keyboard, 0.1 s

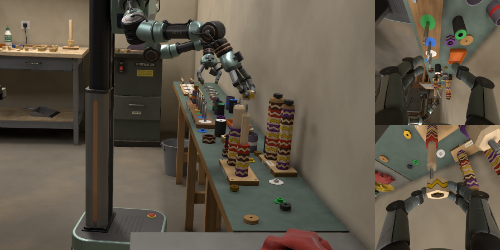R 214 288 1644, 53 82 -22, 38 0 92, 34, tips 0 -26 145, 12 26 146, -12 25 146. L 134 399 2578, 4 82 -57, 100 0 8, 55, tips 0 37 145, 12 -35 146, -12 -35 146. Base. Camera 594, 1 24 97, 100 -5 0

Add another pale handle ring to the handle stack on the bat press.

R> a1 f1 s1 x15
